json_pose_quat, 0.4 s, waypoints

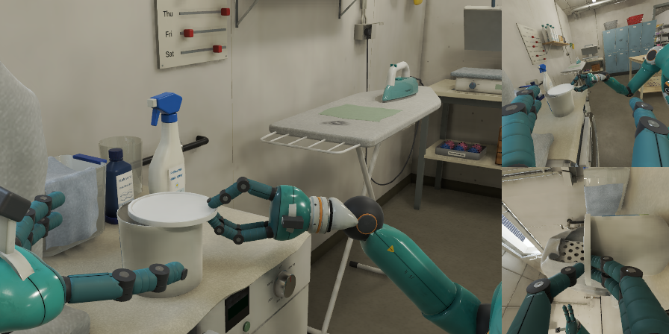R 600 -90 130, 79 61 10, 8 7 -99, 3, tips 0 -9 144, 12 10 146, -12 12 146. L 482 234 229, 11 -99 -7, -97 -9 -22, 126, tips 0 75 145, 12 -74 147, -12 -74 147. Camera 102 562 452, 53 -80 -30, -83 -55 0
{"right": {"position": [0.600, -0.090, 0.130], "rotation": [0.667, -0.601, 0.297, -0.326], "gripper": 0.003, "thumb": [0.000, -0.009, 0.144], "index": [0.012, 0.010, 0.146], "middle": [-0.012, 0.012, 0.146]}, "left": {"position": [0.482, 0.234, 0.229], "rotation": [0.395, 0.486, -0.547, 0.556], "gripper": 0.126, "thumb": [0.000, 0.075, 0.145], "index": [0.012, -0.074, 0.147], "middle": [-0.012, -0.074, 0.147]}}

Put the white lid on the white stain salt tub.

{"right": {"position": [0.599, -0.091, 0.122], "rotation": [0.658, -0.611, 0.302, -0.321], "gripper": 0.019, "thumb": [0.000, -0.020, 0.145], "index": [0.012, 0.019, 0.147], "middle": [-0.012, 0.020, 0.146]}}
